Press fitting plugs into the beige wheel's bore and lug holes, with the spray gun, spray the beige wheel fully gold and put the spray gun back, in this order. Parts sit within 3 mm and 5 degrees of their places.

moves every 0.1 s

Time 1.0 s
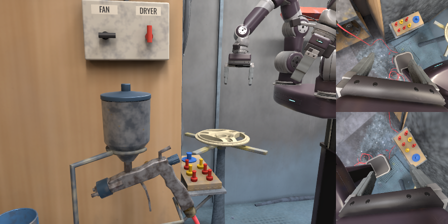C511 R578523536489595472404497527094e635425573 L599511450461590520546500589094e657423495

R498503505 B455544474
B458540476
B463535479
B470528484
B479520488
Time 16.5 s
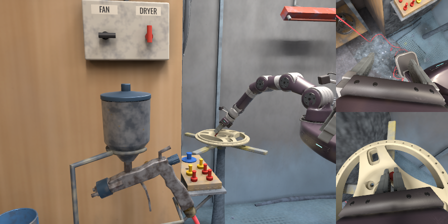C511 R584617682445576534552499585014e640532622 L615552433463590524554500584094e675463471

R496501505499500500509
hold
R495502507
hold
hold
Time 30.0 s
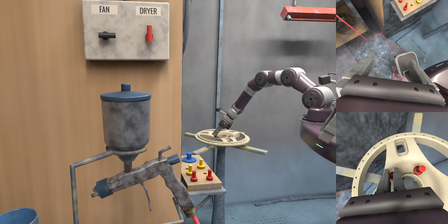C511 R577616663443579523538500592014e636525615 L615552433463590524554500584094e675463471

R496505504
R496506504
hold
hold
R496503504
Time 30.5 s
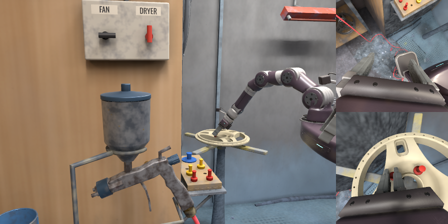C511 R577616663443579524538500592014e636525615 L615552433463590524554500584094e675463471

R496500504
R496499504
hold
hold
R496500504500500500514
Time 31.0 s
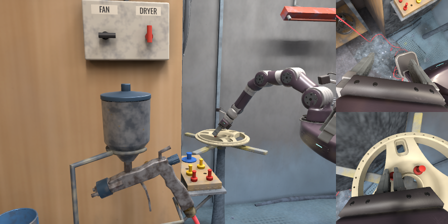C511 R577616663444579524538500592014e636525615 L615552433463590524554500584094e675464471

R496501505500500500509
hold
R497502505
hold
hold
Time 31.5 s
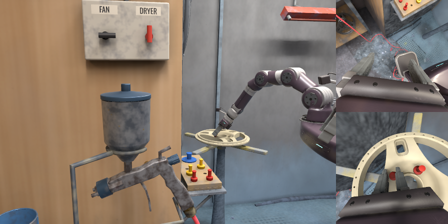C511 R577616663444579524538500592023e636525615 L615552433463590524554500584094e675463471

hold
hold
R496492505
R496482504
R495468500
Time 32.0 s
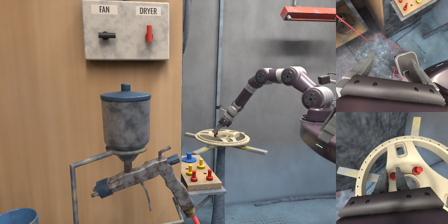C511 R577611663444579524539500592023e636521615 L615552433463590524554500584094e675463471

R494460493499498500518
R491465476499493500500
R488478459499490500500
R486489448499488500500
R486494444499487499500
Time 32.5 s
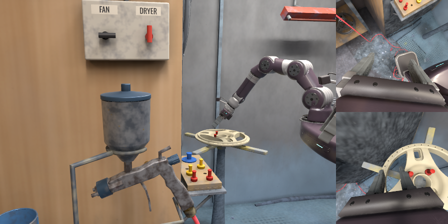C511 R573597644440579515525500597041e637506605 L615552433463590524554500584094e675463471

R487496443499487499500
R487497444499487500500
R487497444499487500500
R488497444499486500500
R488497443499486500500
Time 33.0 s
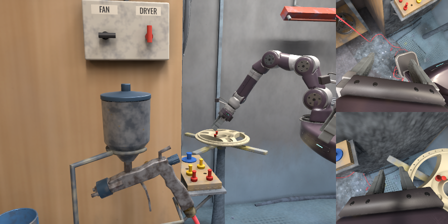C511 R566594613438579502502500600041e635498591 L615552433463590523554500584094e675464471

R487497443499487500500
R487497443498487499500
R487498443498487499500
R487498443499486500500
R488498443499486500500
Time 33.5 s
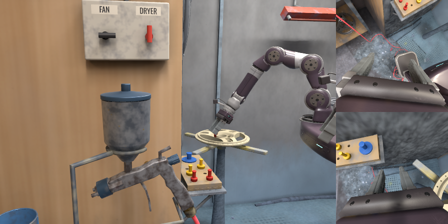C511 R559591583440579487479500598041e632494578 L615552433463590524554500584094e675464471

R489499443499487500500
R488499444499487500500
R488500443499487500500
R488500443499487500500
R488500443499487500500
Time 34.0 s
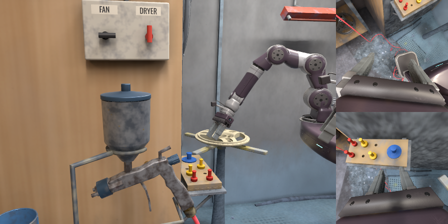C511 R553590552445579474458501591041e628493566 L615552433463590524554500584094e675464471

R489500443499486500500
R489500443499486501500
R489501443499487501500
R489502444499487500500
R489502444499487500500
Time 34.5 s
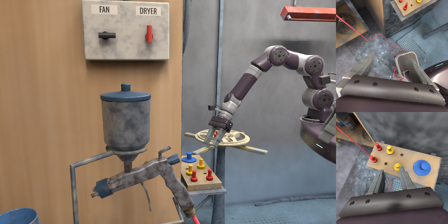C511 R547589522452579461438501578041e622494554 L615552433463590524554500584094e675464471

R490502444499487500500
R491503444500487500500
R492504447500488500500
R493507452499489500500
R496513470499493500500
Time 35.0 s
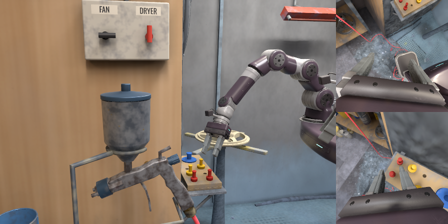C511 R541590495461579452423501564041e614499541 L615552433463590524554500584094e676464471

R499517488499497500500
R500514498
R501510501
hold
hold
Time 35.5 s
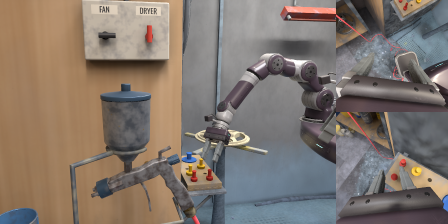C511 R541595493462579451422501563041e612503539 L615552433463590524554500584094e676464471

hold
hold
hold
hold
R502503503
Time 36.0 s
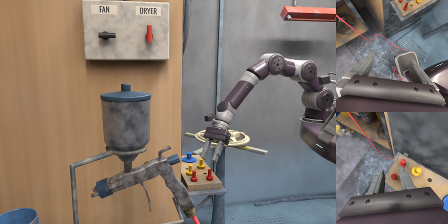C511 R541594493462579451422501563041e612503539 L615552433463590524554500584094e676464471

hold
hold
R502504503
hold
hold
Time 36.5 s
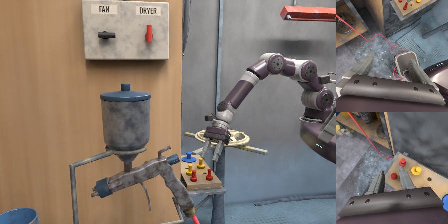C511 R541595493462579451422501563041e612503539 L615552433463590524554500584094e676464471

R501510502500499500489
R501517501
R502522501
R501523501
R502522502
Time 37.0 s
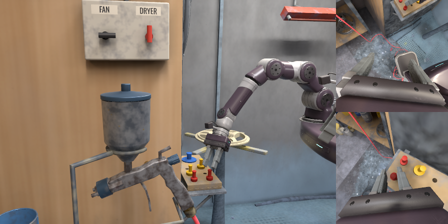C511 R541603492462579451422501562030e610508539 L615552433463590524554500584094e676464471

R501518502
R501511502
hold
R501503503
R501503503500500500470
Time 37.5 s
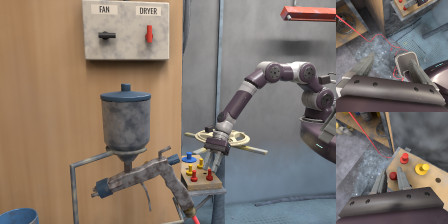C511 R542606493462579451422501562030e610511538 L615552433463590524554500584094e676464471

hold
hold
hold
hold
hold
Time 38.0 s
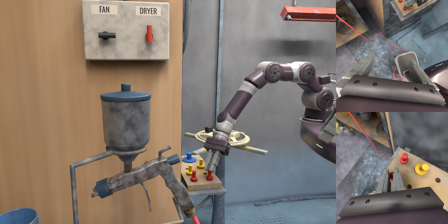C511 R541606493462578451422501562013e610511538 L615552433463590524554500584094e676464471

hold
hold
R501494502
R501483502
R502470504500501499500
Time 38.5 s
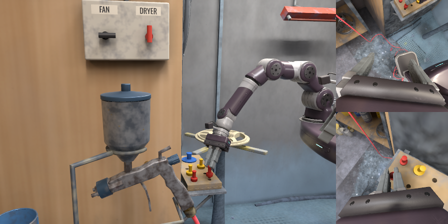C511 R541602493461578451422500562013e611508539 L615552433463590524554500584094e676464471

R503462509500502499500
R507467525500505499500
R511478541500508499500
R514491551500510499500
R516500556500512499500
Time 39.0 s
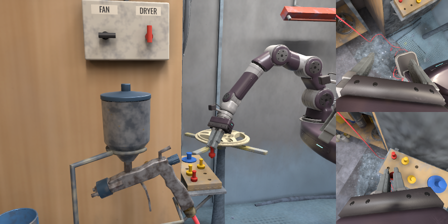C511 R546586509455578456431500572013e619494546 L615552433463590524554500584094e676464471

R516504557500513499500
R515505558501513499500
R515505558501513498500
R515505558501513498500
R515505558500512499500
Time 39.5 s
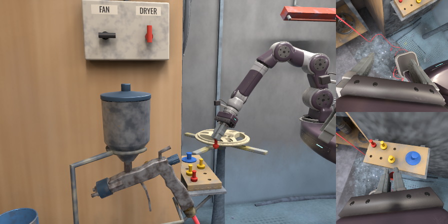C511 R555586538446578468450501586013e629490558 L615552433463590524554500584094e675464471

R515505558500513499500
R515505558501513499500
R515505557501513499500
R514505558501513499500
R514505558500513499500
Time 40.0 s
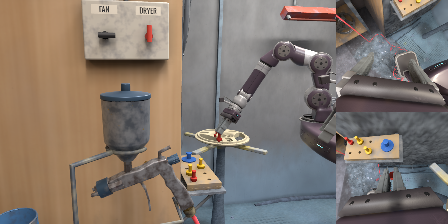C511 R565587568441578481471501596013e637489568 L615552433463590524554500584094e675464471

R514506559500513499500
R514506559501513499500
R513505558501513499500
R513505558501513499500
R514506559501514499500
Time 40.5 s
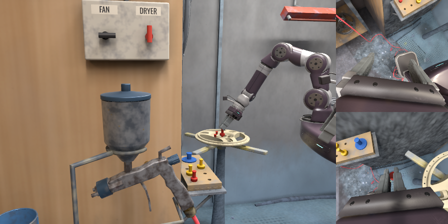C511 R575588597438579495493501600013e641490580 L615552433463590524554500584094e675464471

R514506559501514499500
R514505559501513500500
R514506559501513500500
R514506559501513500500
R515506559500513499500
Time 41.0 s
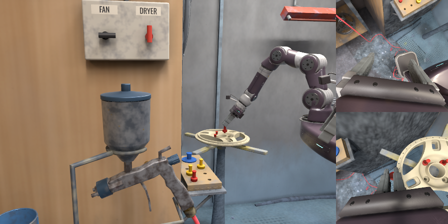C511 R585591626439579509516501599013e645494592 L615552433463590524554500584094e675463471

R515505560500514499500
R515506560501514500500
R515506560501513500500
R515505560501513500500
R515505561501514500500
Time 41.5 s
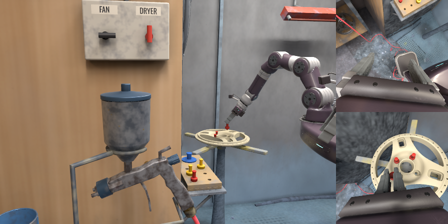C511 R595593655443579523539501592013e649499606 L615552433463590524554500584094e675463471

R515506560501514500500
R514509557501512500500
R512512551501511500500
R506515534501507500500
R500516517
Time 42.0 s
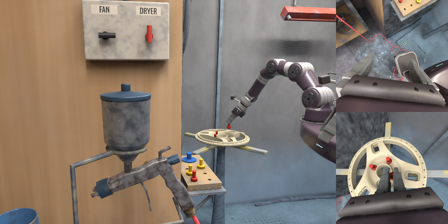C511 R603599676448579533554501584013e651509617 L615552433463590524554500584094e675463471

R498512507
R497506505
R497503505
R497502505
hold
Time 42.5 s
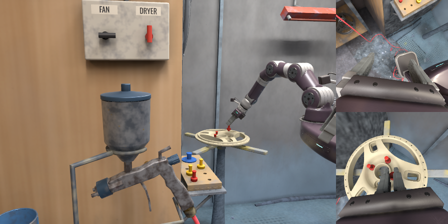C511 R603602676448579533554500584013e651512618 L615552433463590524554500584094e675463471

hold
hold
hold
hold
R496500505
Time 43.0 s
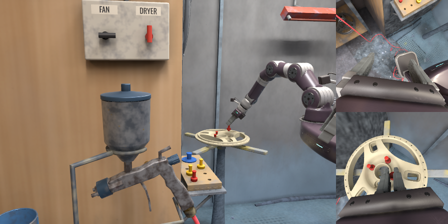C511 R603602676448579533554500584013e651512618 L615552433463590524554500584094e675463471

hold
hold
hold
R497508504
R497516504
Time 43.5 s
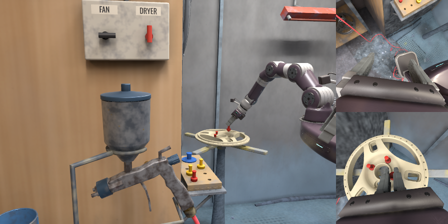C511 R603603676448579533554500584013e651512618 L615552433463590524554500584094e675463471

R497521505
R497521505
R498520505
R497517505
R497514505
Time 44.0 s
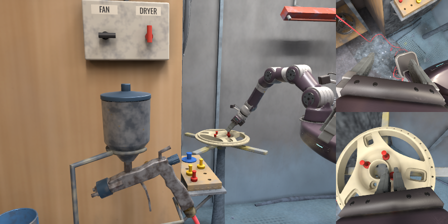C511 R603613676448579533554500584013e650520619 L615552433463590524554500584094e675463471

R497511505
R497509506
R497511506
R497509504
hold
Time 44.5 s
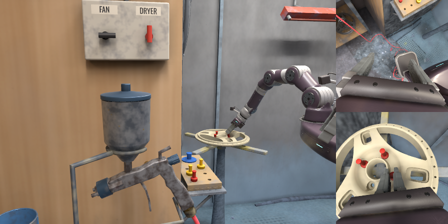C511 R603616676448578534554500584013e650524620 L615552433463590524554500584094e675463471

hold
R497505504
R497506504
hold
hold
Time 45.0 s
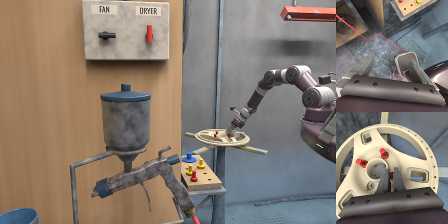C511 R603616676448578534554500584013e650524620 L615552433463590524554500584094e675463471

R497503504
R497500504
hold
hold
hold
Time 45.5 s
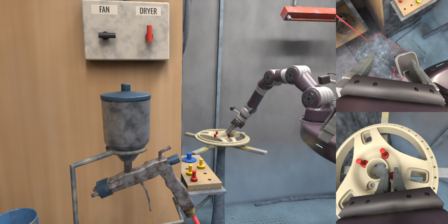C511 R603616676448578534554500584013e650524620 L615552433463590524554500584094e675464471

R497500505500500500514
R497501505500500500509
hold
hold
hold
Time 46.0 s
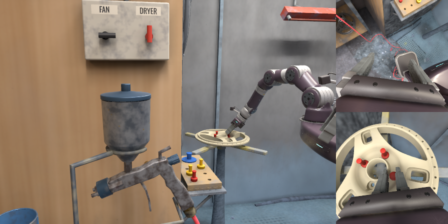C511 R603617676448578534554500584022e650524620 L615552433463590524554500584094e675463471

hold
R497501505
hold
hold
hold
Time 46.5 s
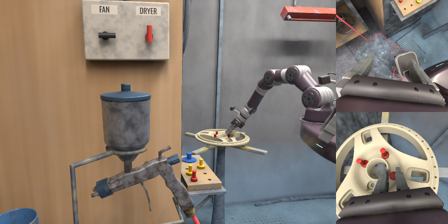C511 R603617676448578534554500584022e650524620 L615552433463590524554500584094e675463471

R497492506
R497481505
R496467501499499500500
R493460493499497500518
R485465477499494500500
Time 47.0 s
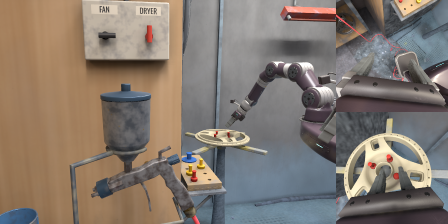C511 R601602673447578533552500585041e650513617 L615552433463590524554500584094e675463471

R479478461499491500500
R476489451499489500500
R476495448499488500500
R476497447499487500500
R476497447499487500500
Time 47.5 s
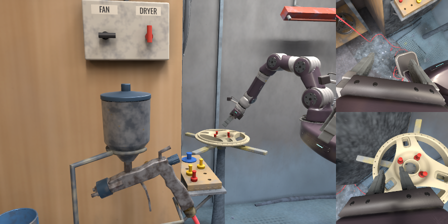C511 R589596646441578521534500594040e646502604 L615552433463590523554500584094e675463471

R476497446499488500500
R476497446499488500500
R476496447499487500500
R477497447498487500500
R477498446498487500500
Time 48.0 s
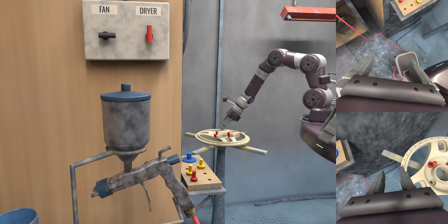C511 R577594617438578508513501599040e642496590 L615552433463590523554500584094e675464471

R476497446499487501500
R476497446499488501500
R477497446499488500500
R477498446499487500500
R477498446499487501500
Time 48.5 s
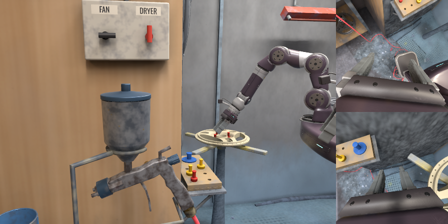C511 R565592588438578494492501600040e637494578 L615552433463590524554500584094e675464471

R477499446499488501500
R477499446499488501500
R477499446499487500500
R477499446499487500500
R477499446499488501500
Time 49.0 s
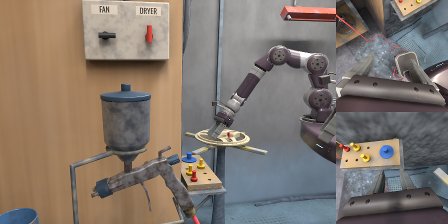C511 R553590559440578481470501596040e630494567 L615552433463590524554500584094e675464471

R477499446499488501500
R477499445499487501500
R478501445499487500500
R478501445499488501500
R478501445499488501500
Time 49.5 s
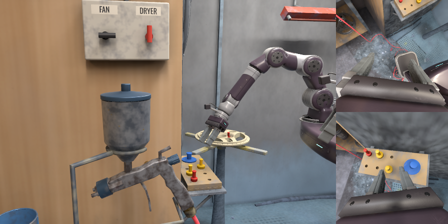C511 R541590530445577468451501587040e621496556 L615552433463590524554500584094e675464471

R479501446499488501500
R480502446499488500500
R480503446499488500500
R481503447500488500500
R482505450500488501500
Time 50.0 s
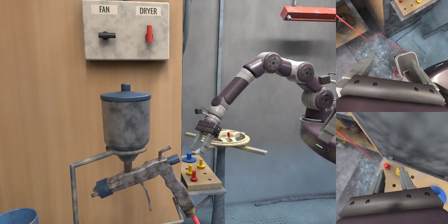C511 R530589501453577457433501574040e610501544 L615552433463590524554500584094e676464471

R484507455499489501500
R491513472499493501500
R497517489
R501514499
R501509501
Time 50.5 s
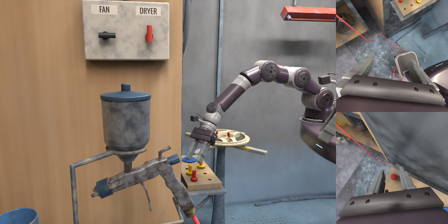C511 R525594490456576453427501569040e605510537 L615552433463590524554500584094e676464471

hold
hold
hold
hold
R503510503500500499490
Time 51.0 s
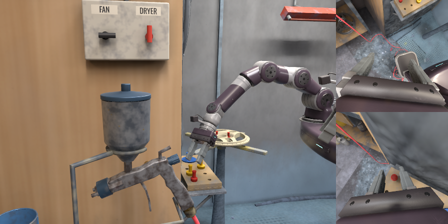C511 R525595490456576453427501569040e605510537 L615552433463590524554500584094e676464471

R503517502
R503522502
R503523502
R503523502
R502518502
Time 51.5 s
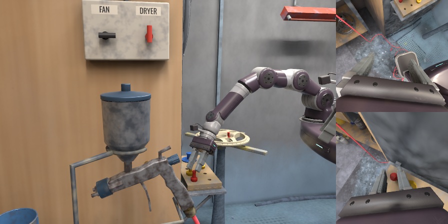C511 R525604490457577453427501569030e603517537 L615552433463590524554500584094e676464471

R503512503
hold
hold
R502503503500500500470
hold
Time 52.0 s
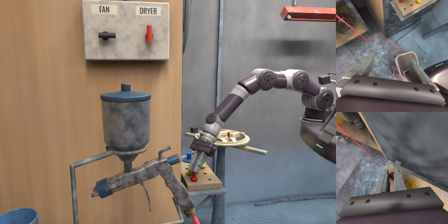C511 R525606490456577453427501569014e603519536 L615552433463590524554500584094e676464471

hold
R503503502
hold
hold
hold
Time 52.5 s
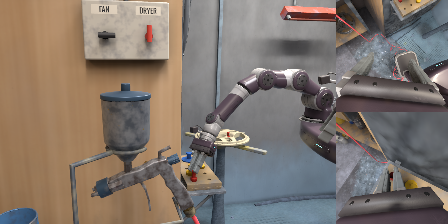C511 R525606490456577453427501569014e603519536 L615552433463590524554500584094e676464471

hold
hold
hold
R503503503
hold
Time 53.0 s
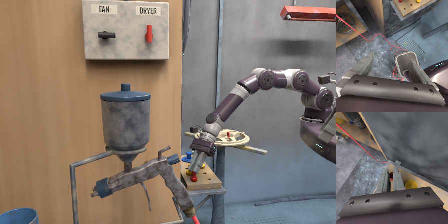C511 R525606490456576453427501569014e603519536 L615552433463590524554500584094e676464471

hold
hold
R503495503
R503484503
R503469505
